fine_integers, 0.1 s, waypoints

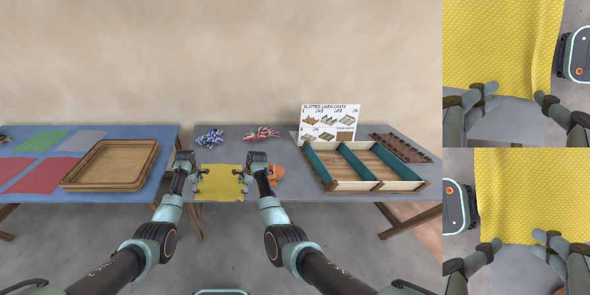R 589 -112 48, 6 17 -98, 100 -2 5, 39, tips 0 -27 144, 12 29 146, -12 29 146. L 594 122 49, 5 -14 -99, -100 -1 -5, 47, tips 0 33 145, 12 -31 146, -12 -31 146. Base. Head 0 42. Camera 136 0 741, 74 0 -67, 0 -100 0
58881,-11233,4808,-21716,-21413,-2463,3875,0,-2724,14445,1152,2852,14596,-1152,2871,14586,59394,12196,4857,21753,-21673,2113,4660,0,3252,14546,1151,-3118,14641,-1151,-3118,14627,0,0,0,-7,7318

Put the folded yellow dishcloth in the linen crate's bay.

60058,-11097,5180,-21713,-21551,-1988,4374,0,-3135,14520,1151,3012,14680,-1152,2916,14604,60470,11921,5223,21801,-21678,1542,4321,0,3141,14546,1152,-2989,14640,-1152,-2989,14626,5,-2,1,-68,7329
